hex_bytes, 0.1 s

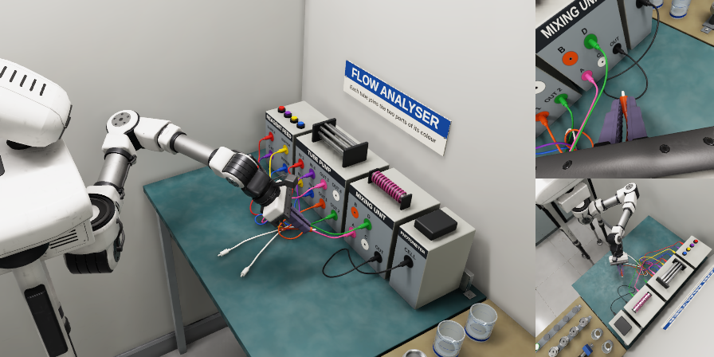R 91 878 1016, 70 71 -7, -10 1 -99, 8. Base. Camera 1028, 0 58 81, 100 0 0

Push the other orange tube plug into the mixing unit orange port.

8857B584E91B8036E5FF4800800800
